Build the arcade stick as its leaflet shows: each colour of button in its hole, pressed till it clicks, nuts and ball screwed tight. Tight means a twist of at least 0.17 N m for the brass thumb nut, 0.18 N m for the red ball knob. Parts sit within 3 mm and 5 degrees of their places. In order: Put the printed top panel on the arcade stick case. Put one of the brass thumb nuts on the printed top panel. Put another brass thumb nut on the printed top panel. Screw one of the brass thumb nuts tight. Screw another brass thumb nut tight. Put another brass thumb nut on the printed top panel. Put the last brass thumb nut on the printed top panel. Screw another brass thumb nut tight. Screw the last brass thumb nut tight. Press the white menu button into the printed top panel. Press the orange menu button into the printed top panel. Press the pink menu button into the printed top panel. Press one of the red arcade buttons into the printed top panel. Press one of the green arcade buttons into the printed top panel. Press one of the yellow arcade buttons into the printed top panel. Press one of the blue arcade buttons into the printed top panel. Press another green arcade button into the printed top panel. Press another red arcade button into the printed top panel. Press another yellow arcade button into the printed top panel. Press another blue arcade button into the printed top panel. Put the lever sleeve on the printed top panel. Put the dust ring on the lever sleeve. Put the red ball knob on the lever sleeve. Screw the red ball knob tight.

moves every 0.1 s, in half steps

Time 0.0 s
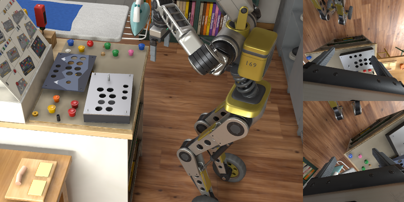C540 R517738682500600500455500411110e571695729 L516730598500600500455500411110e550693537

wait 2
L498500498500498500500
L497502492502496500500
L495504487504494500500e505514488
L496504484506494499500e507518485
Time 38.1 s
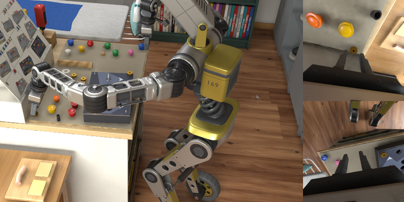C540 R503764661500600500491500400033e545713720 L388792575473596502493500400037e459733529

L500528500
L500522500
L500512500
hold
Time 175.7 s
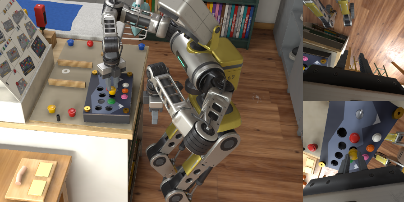C540 R468774595500600500582500558022e464721667 L512764538500600500502500400034e545724476

hold
hold
R498514500
R498528500500498498500
R500534502
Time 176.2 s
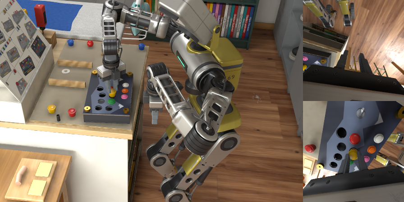C540 R467777595500600500581500558022e463722667 L512764538500600500502500400034e545724476

R500532502
R500530500
R500524500
R500516500
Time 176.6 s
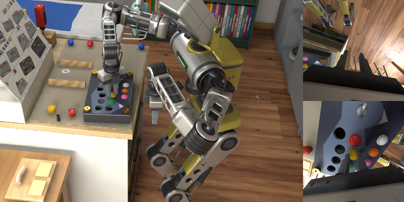C540 R468782595500600500581500558022e463725667 L512763538500600500502500400034e545724476

R500514500500500500500
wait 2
R500506500
R500500502500500498510
R500498502500500500508
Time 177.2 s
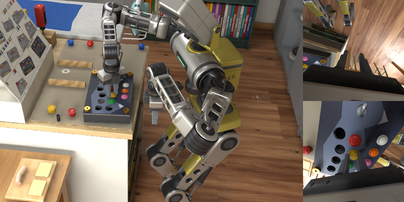C540 R468782595500600500581500558023e463725667 L512764538500600500502500400034e545724476

R500498500
hold
R500496502
R503482510
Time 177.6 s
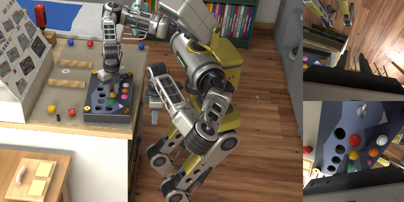C540 R467782595500600500581500558030e463725668 L512764538500600500502500400034e545724476

R508466527
R516470566
R525482603
R531492621
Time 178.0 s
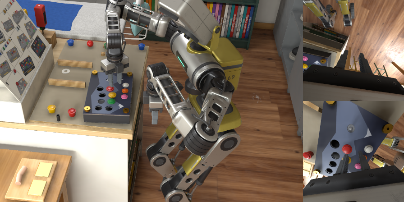C540 R471776609500600500581500558030e468723681 L512764538500600500502500400034e545724476

R532498626
R534502628
R530504629
R516508630502500498500
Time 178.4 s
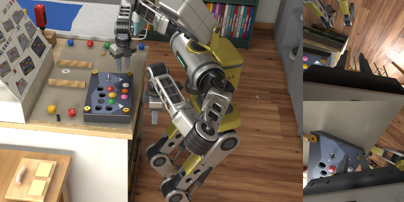C540 R477776633500600499581501558030e488729708 L512764538500600500502500400034e545724476

R504510629
R507512635
R519514640e666544552
R537514638
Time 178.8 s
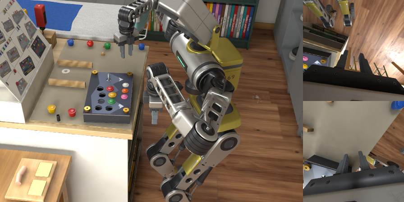C540 R480779666500600499581500558030e521737724 L512764538500600500502500400034e545724476

R550514631e674530508
R557514622e670492490
R558512614e649470474
R544510607
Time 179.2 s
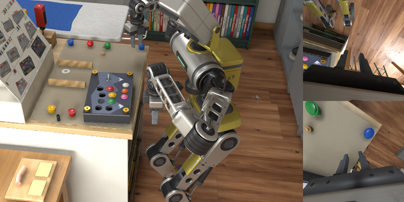C540 R491781689500600499581500558030e557738722 L512764538500600500502500400034e545724476

R529514593
R516520564
R509520537
R504512516
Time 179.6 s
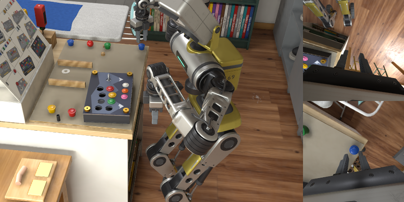C540 R497785707501600500581500558030e567738718 L512764538500600500502500400034e545724476

hold
R500502500
hold
hold
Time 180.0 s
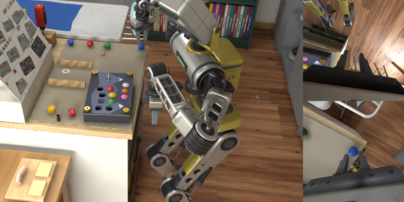C540 R497786708500600500581500558030e568737718 L512764538500600500502500400034e545724476

hold
R498512500
R498522500
R498524500
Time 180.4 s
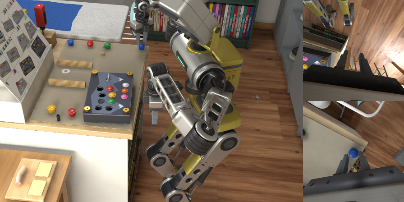C540 R497789708501600500581500558030e568738718 L512764538500600500502500400034e545724476

R500522500
R500512500e504510498
R500504500e500508500
hold
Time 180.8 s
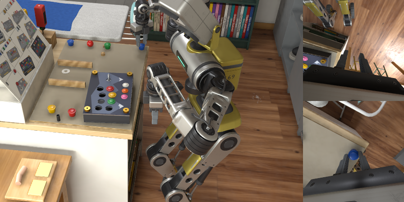C540 R497791708500600500581500558030e568738718 L512764538500600500502500400034e545723476

R500500500500500500481
hold
R500500500
hold
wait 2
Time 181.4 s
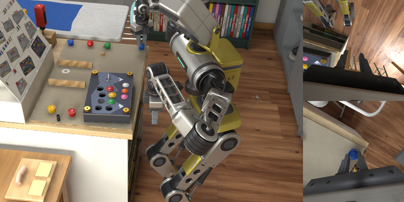C540 R497791708500600500581500558023e568739718 L512764538500600500502500400034e545724476

R499480494
R496460482
R487454447
R476456411e437494524
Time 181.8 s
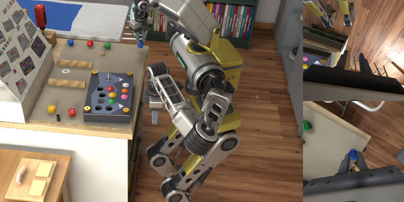C540 R495783699500600500581500558023e565737720 L512764538500600500502500400034e545724476

R463464396e408496534
R454472393e377490531
R450476387e351492522
R449474379e333492505
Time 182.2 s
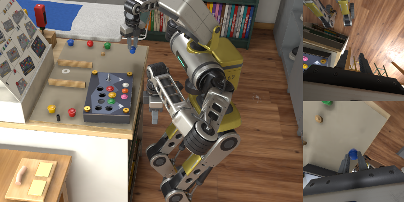C540 R485776675500600501581499558023e538735726 L512764538500600500502500400034e545724476

R460476372
R474476367
R492476367
R502478372
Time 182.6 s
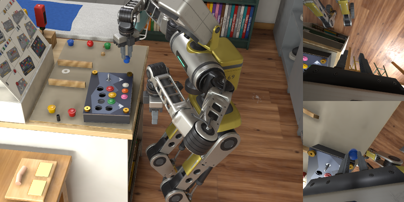C540 R480771647500600501581499558023e500733717 L512764538500600500502500400034e545724476

R494484375
R477492375
R469498375e402482382
R469502375e421486378
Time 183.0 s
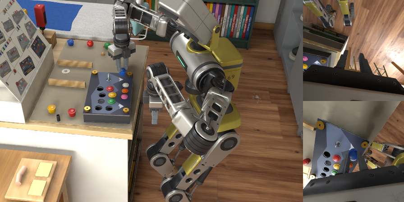C540 R476769620501600501581499558023e474730693 L512764538500600500502500400034e545724476

R469504375e437492376
R470506373e453492381
R468504374e467490382
R467502378e479492386
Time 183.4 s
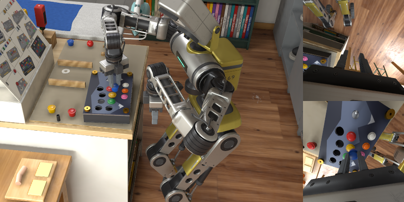C540 R470770592501600501581499558023e462728666 L512763538500600500502500400034e545724476

R472506391e489496401
R476510409e496504415
R481514440e499510444
R487520467e501508472
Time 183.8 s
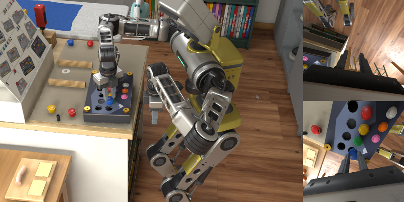C540 R466772576501600501581499558023e461728647 L512764538500600500502500400034e545723476

R491516487
hold
hold
hold
R498500500
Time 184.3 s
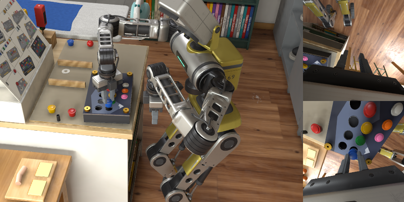C540 R465774574500600500581500558023e461729646 L512764538500600500502500400034e545724476

hold
hold
R500514500
R502528500
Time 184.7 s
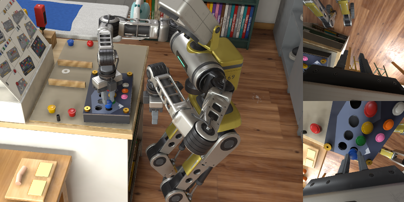C540 R465776574500600500581500558023e461729646 L512764538500600500502500400034e545724476

R500534500
R500534500
R500530500
R498528500500500502500
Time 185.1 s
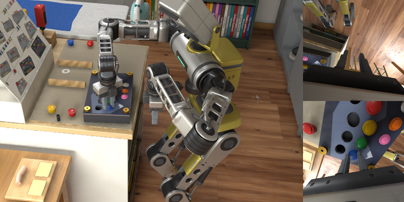C540 R466782574500600500581500558023e461733646 L512764538500600500502500400034e545724476

R498516500
R498514500
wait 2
R498506500
R500500500500500500510
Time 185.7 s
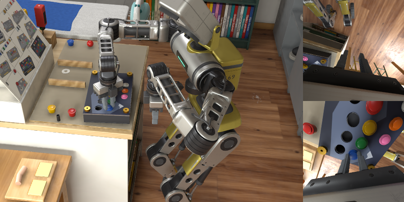C540 R466782574500600500581500558023e461733646 L512764538500600500502500400034e545724476

R500498500500500500507
hold
hold
R500496502
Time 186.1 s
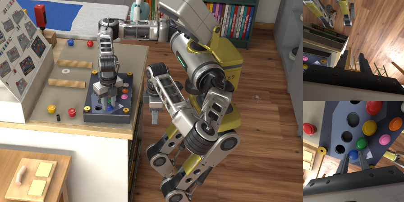C540 R466782574500600500581500558030e461733646 L512764538500600500502500400034e545724476

R499482508
R498466522
R495464558
R491470594
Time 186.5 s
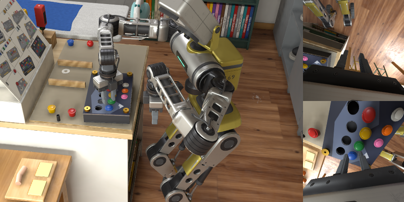C540 R465776580500600500581500558030e461730652 L512764538500600500502500400034e545724476

R489478614
R489484621
R488486623
R488488623
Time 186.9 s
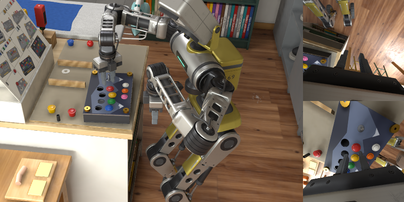C540 R463772603499600499581501558030e466730678 L512764538500600500502500400034e545724476

R488494623
R488500625
R488508623
R489514621
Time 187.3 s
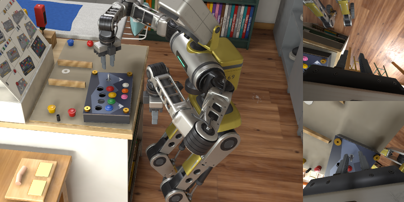C540 R460771630499600499581501558030e480732701 L512764538500600500502500400034e545724476

R487518621
R487518623
R489518621
R489518621
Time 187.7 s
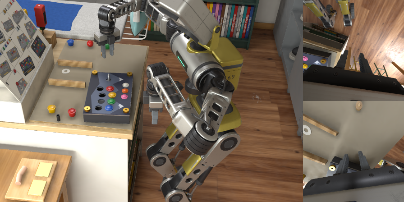C540 R458775657500600499581501558030e500734717 L512764538500600500502500400034e545724476

R487518621
R487518621
R489518621e562500522
R489518617e551502515
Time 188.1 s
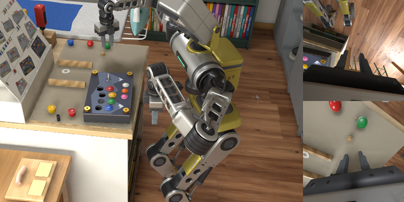C540 R455780687500600499581500558030e517734723 L512764538500600500502500400034e545724476

R491518602e537502509
R492520584e524502506
R493520556
R497520530
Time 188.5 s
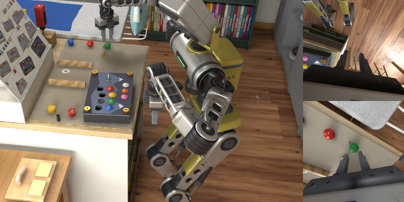C540 R453784705500600499581500558030e523734725 L512764538500600500502500400034e545724476

R499514512
hold
hold
hold
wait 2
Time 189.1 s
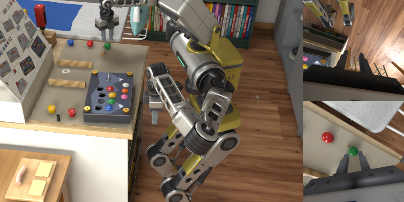C540 R453786707500600500581500558030e523734725 L512764538500600500502500400034e545724476

R498512500
R498524500
R498526500
R498520500
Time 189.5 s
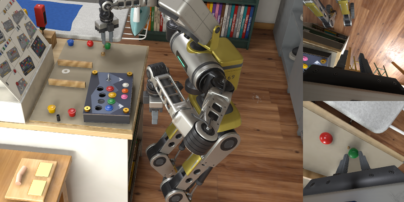C540 R453789707500600500581500558030e523734725 L512764538500600500502500400034e545724476

R500512500
hold
hold
R500500500500500500481
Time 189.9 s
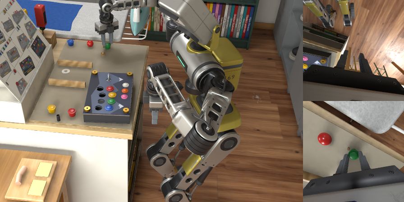C540 R453791707500600500581500558030e523734725 L512764538500600500502500400034e545724476

hold
hold
R500500500
hold
hold
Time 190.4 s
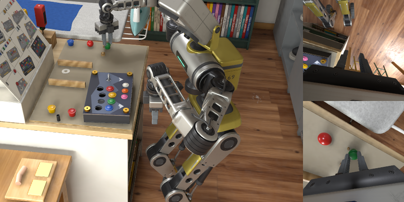C540 R453791707500600500581500558023e523734725 L512764538500600500502500400034e545724476

R500480496
R499460484
R501454450
R500456416
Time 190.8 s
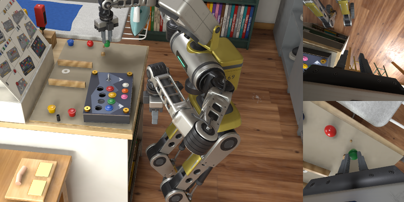C540 R453783699499600500581500558023e521734724 L512764538500600500502500400034e545724476

R500464394
R501472384
R501474380
R501474380
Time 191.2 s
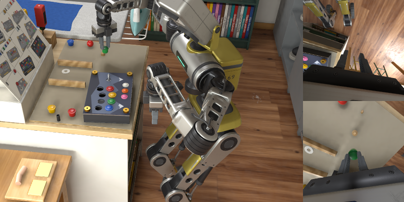C540 R453777674500600500581500558023e509734721 L512764538500600500502500400034e545724476

R501476380
R501476382e414492452 Le500502500
R501476380
R499474381
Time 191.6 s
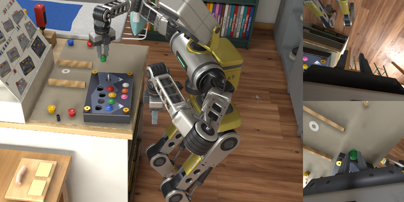C540 R453771647500600500581500558023e490733711 L512764538500600500502500400034e545724476

R501476382
R501478380
R501486380
R501496386
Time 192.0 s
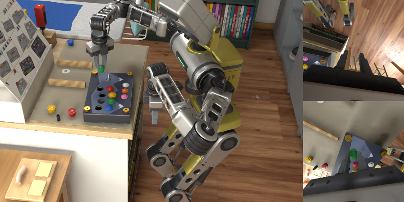C540 R453767624500600500581500558023e473730691 L512764538500600500502500400034e545724476

R501512402
R501526422e470500433
R499530450e484502460
R498526476
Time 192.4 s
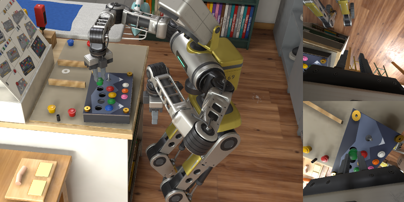C540 R453772606500600500581500558023e465730677 L512764538500600500502500400034e545724476

R499516492
R500508498
hold
hold
hold
